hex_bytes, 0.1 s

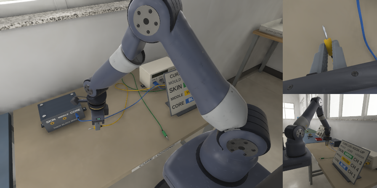R -199 582 447, -15 99 -5, -28 1 96, 12. Base. Camera 645, 0 66 75, 100 1 0

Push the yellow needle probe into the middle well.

8B38218247B6801996FFE800800800
